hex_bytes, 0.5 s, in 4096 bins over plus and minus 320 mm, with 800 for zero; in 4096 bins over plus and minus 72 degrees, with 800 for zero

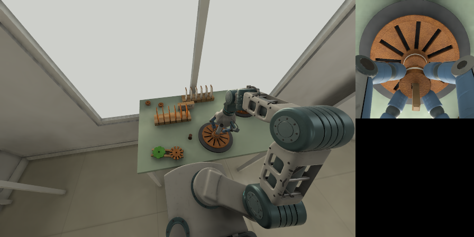R 257 623 392, -1 100 0, -86 -1 51, 38, tips 0 -29 156, 30 0 157, 0 28 157, -27 0 157. Base. Camera 725, 0 80 60, 100 0 0

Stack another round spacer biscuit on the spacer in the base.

7FF7FD8D180E7FD7FFD9F800800800800800800800800800800800800800800800
